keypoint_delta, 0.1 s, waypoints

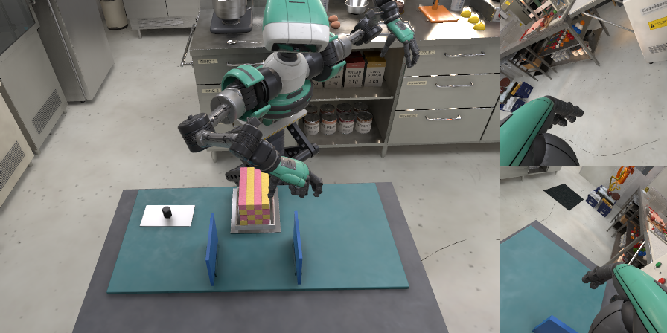R 76 712 699, 3 100 6, 100 -3 4, 96, tips 15 -11 123, 24 104 125, 6 104 125, -10 40 66, -21 39 59. L 508 683 1340, 0 100 0, -66 0 75, 96, tips 15 12 123, 21 -106 124, 4 -106 125, -13 -107 122, -28 -104 102. Base. Camera 933, -3 66 75, 100 5 0

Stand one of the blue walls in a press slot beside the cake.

R488486491492496490492504482t500500500i500501500m500500500r500500500l500500500 L500500499 B500500500
